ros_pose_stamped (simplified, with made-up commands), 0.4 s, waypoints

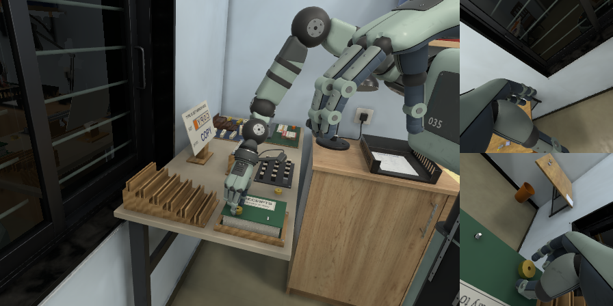R 510 -143 889, 0 0 -100, 58 82 0, 22, tips 13 15 104, 13 63 105, 6 37 62, -9 34 55. L 492 242 1245, 0 0 -100, -100 0 0, 81, tips 13 10 103, 18 -89 104, 3 -89 105, -11 -90 102. Base. Camera 661 472 1315, -17 -90 -40, -98 15 8
right_pose: {position: {x: 0.5098, y: -0.1428, z: 0.8888}, orientation: {x: -0.302, y: -0.953, z: -0.001, w: 0.001}}
right_gripper: {position: 0.0217}
right_thumb: {thumb_x: 0.0126, thumb_y: 0.0155, thumb_z: 0.1040}
right_index: {index_x: 0.0126, index_y: 0.0627, index_z: 0.1050}
right_middle: {middle_x: 0.0057, middle_y: 0.0368, middle_z: 0.0618}
right_ring: {ring_x: -0.0087, ring_y: 0.0339, ring_z: 0.0550}
left_pose: {position: {x: 0.4923, y: 0.2415, z: 1.2448}, orientation: {x: 0.707, y: -0.707, z: 0.000, w: 0.001}}
left_gripper: {position: 0.0806}
left_thumb: {thumb_x: 0.0126, thumb_y: 0.0103, thumb_z: 0.1033}
left_index: {index_x: 0.0177, index_y: -0.0890, index_z: 0.1043}
left_middle: {middle_x: 0.0034, middle_y: -0.0895, middle_z: 0.1053}
left_ring: {ring_x: -0.0106, ring_y: -0.0901, ring_z: 0.1021}
base: {forward: 0.0000, left: 0.0000, turn_left: 0.000}

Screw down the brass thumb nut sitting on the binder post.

right_pose: {position: {x: 0.5106, y: -0.1421, z: 0.8887}, orientation: {x: 0.176, y: -0.984, z: -0.004, w: 0.000}}
right_gripper: {position: 0.0222}
right_thumb: {thumb_x: 0.0123, thumb_y: 0.0159, thumb_z: 0.1039}
right_index: {index_x: 0.0126, index_y: 0.0635, index_z: 0.1050}
right_middle: {middle_x: 0.0057, middle_y: 0.0369, middle_z: 0.0616}
right_ring: {ring_x: -0.0087, ring_y: 0.0340, ring_z: 0.0545}
left_pose: {position: {x: 0.4925, y: 0.2417, z: 1.2447}, orientation: {x: 0.707, y: -0.707, z: 0.000, w: 0.000}}
